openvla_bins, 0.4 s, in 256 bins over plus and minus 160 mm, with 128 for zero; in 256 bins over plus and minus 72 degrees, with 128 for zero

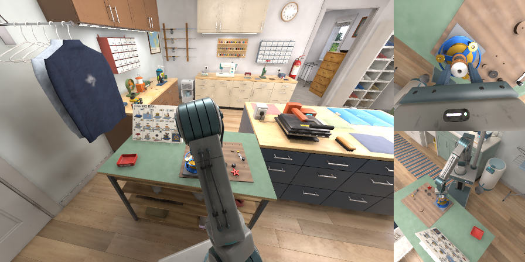R -9 124 788, -1 83 56, 76 -36 54, 41. Base. Camera 1540, 0 -82 -57

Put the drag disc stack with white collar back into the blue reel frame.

128 144 139 128 128 128 82 128 128 128
